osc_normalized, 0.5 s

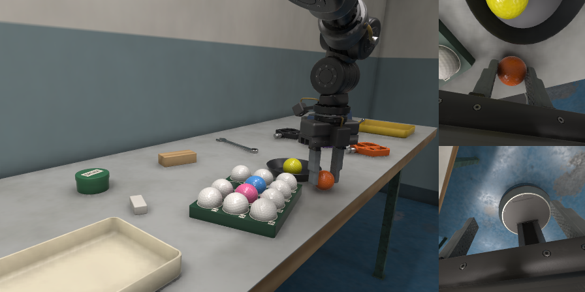R 456 38 229, 0 0 -100, 0 -100 0, 110. L 632 227 28, 0 0 -100, 25 -97 0, 41. Camera -5 511 258, 96 -9 -25, -9 -100 3

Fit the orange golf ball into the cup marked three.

[0.000, 0.000, 0.000, 0.000, 0.000, 0.000, -1.00, -0.025, 0.195, 0.382, 0.000, 0.000, 0.000, 0.45]
